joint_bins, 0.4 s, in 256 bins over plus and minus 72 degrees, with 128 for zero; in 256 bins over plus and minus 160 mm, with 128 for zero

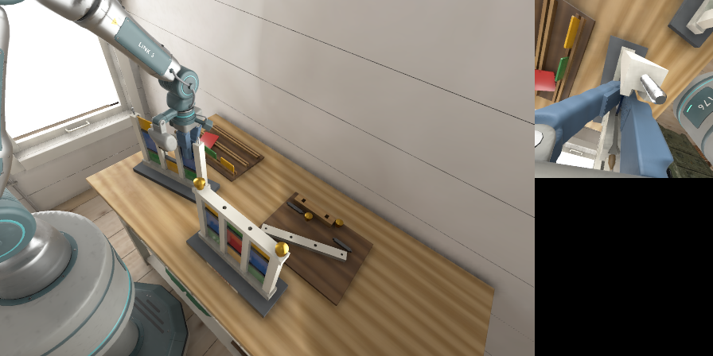R joints 1 23 117 0 41 -98, 493 -7 918, -3 0 -100, -99 -13 3, 3. Torso joints 144. Base. Camera 91 -517 1500, 60 32 -73, 56 -82 11

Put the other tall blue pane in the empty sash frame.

128 128 128 128 128 129 50 128 128 128 128
